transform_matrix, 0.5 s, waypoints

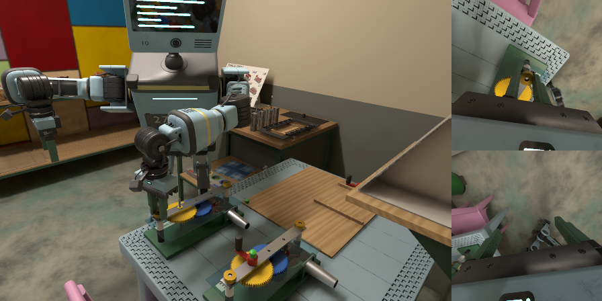R 393 -388 932, 1 0 -100, -81 -58 -1, 110. L 607 -23 837, 0 0 -100, -59 -80 0, 25. Base. Camera 1263 96 1308, -91 9 -40, 9 100 2
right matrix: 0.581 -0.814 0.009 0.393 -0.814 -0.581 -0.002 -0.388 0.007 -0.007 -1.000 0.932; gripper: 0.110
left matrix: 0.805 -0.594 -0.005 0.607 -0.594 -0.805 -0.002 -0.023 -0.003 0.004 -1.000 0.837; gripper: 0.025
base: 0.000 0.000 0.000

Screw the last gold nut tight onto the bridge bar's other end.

right matrix: 0.581 -0.814 0.009 0.393 -0.814 -0.581 -0.001 -0.388 0.006 -0.006 -1.000 0.932
left matrix: 0.869 0.495 0.000 0.608 0.495 -0.869 -0.006 -0.023 -0.003 0.005 -1.000 0.836; gripper: 0.040
